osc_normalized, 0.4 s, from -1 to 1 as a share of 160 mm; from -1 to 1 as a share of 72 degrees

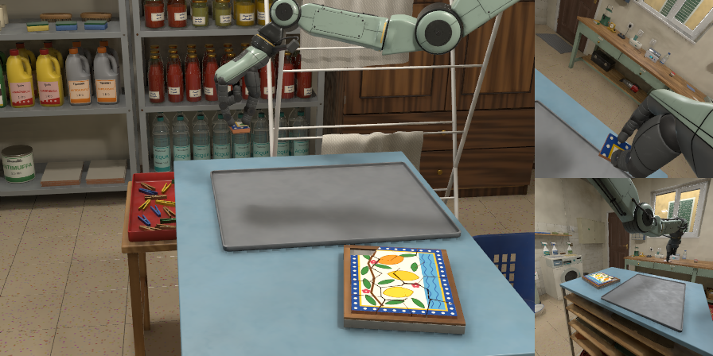R 796 247 203, -5 7 -100, 78 63 1, 7, tips 19 37 149, 22 72 150, 8 54 76, -14 52 68. Base. Camera 53 1732 758, 38 -84 -39, -91 -41 1

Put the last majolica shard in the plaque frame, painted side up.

[-0.052, 0.026, -0.019, 0.000, 0.000, -0.038, 1.00, 0.000, 0.000, 0.000, 0.000, 0.000, 0.000, 0.000, 0.000, 0.000, 0.000, 0.000, 0.000, 0.000, 0.000, 0.000]
